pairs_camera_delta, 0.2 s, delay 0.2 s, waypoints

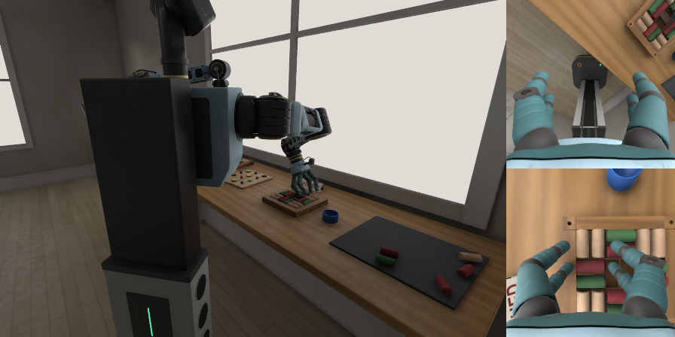R 237 98 1148, 32 94 -12, -78 19 -60, 55, tips 19 -36 131, 19 35 131, -19 35 131, -19 -35 131. L -117 -138 1000, 0 96 29, 98 6 -20, 112, tips 19 66 131, 19 -66 131, -19 -66 131, -19 66 131. Base. Camera 1283, 0 -96 -29

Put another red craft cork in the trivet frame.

R: position x=+10 y=-26 z=-18 rotation rx=+0.4 ry=-0.1 rz=+0.2 grip=+1 thumb thumb_x=+0 thumb_y=+0 thumb_z=+0 index index_x=+0 index_y=+0 index_z=+0 middle middle_x=+0 middle_y=+0 middle_z=+0 ring ring_x=+0 ring_y=+0 ring_z=+0 | L: position x=+0 y=+0 z=+0 rotation rx=+0.1 ry=+0.0 rz=-0.1 | base forward=+0 left=-1 turn_left=+0.0
